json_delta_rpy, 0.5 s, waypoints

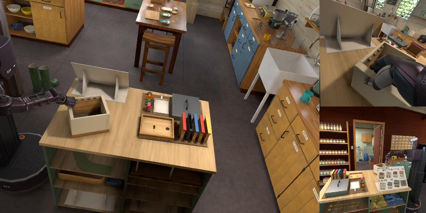R 507 -76 161, -21 28 -94, 80 59 0, 14, tips 17 25 104, 22 52 106, 4 50 105, -9 36 47, -19 35 43. Base. Camera 1007 -1273 1327, 5 75 -65, 98 8 17

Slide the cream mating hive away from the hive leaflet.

{"arm": {"position": {"x": 1.7, "y": -17.9, "z": 0.6}, "rotation": {"roll": 0.0, "pitch": -0.2, "yaw": 4.2}, "grip": 0.00, "thumb": {"thumb_x": -5.3, "thumb_y": 30.1, "thumb_z": -14.0}, "index": {"index_x": -5.3, "index_y": -18.1, "index_z": -7.3}, "middle": {"middle_x": -0.1, "middle_y": -11.6, "middle_z": -5.9}, "ring": {"ring_x": -0.2, "ring_y": 0.2, "ring_z": -0.1}, "little": {"little_x": 0.3, "little_y": 0.0, "little_z": 0.0}}}
